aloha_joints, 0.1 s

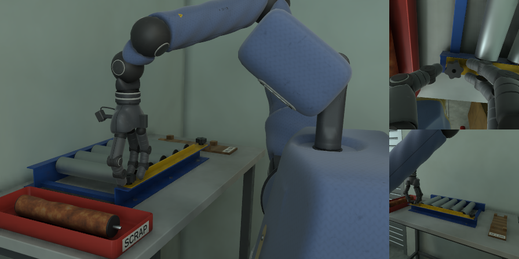R joints -12 135 38 136 -67 42 -97, 485 -303 81, 0 0 -100, -14 -99 0, 44, tips 0 -34 176, 15 33 178, -15 33 178. Torso joints 368. Base. Camera 118 646 416, 20 -96 -21, -98 -22 3
[-0.209, 2.348, 0.669, 2.366, -1.163, 0.738, -1.694, 0.29, 0.000, -0.034, 0.176, 0.015, 0.033, 0.178, -0.015, 0.033, 0.178, 0.368, 0.000, 0.000, 0.000]

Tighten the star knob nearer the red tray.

[-0.206, 2.349, 0.665, 2.366, -1.160, 0.739, -1.766, 0.29, 0.000, -0.034, 0.176, 0.015, 0.032, 0.178, -0.015, 0.032, 0.178, 0.368, 0.000, 0.000, 0.000]
